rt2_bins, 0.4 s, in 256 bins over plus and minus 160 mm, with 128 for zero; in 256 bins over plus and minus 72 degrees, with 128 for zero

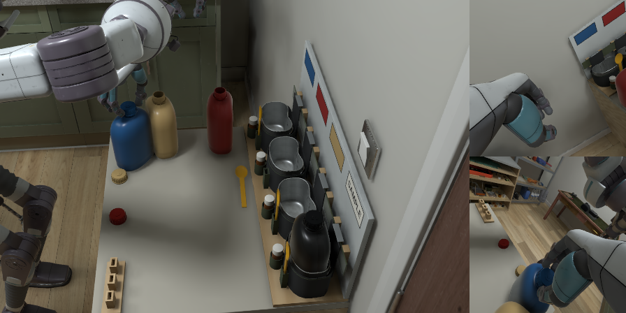R 499 22 209, 0 0 -100, -80 -60 0, 39, tips 21 27 153, 34 86 155, 9 88 154. L 629 387 284, 15 2 -99, -98 -11 -15, 23, tips 21 -36 153, 29 -80 155, 5 -80 155. Base. Camera 817 -1060 1102, -2 71 -70, 100 4 1

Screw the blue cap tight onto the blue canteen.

0 128 128 119 128 128 128 213 130 150 122 127 121 126 127 118 125 128 128 128 128 128 128 205 128 128 128 128 128 128 128 128 128 128 128 128
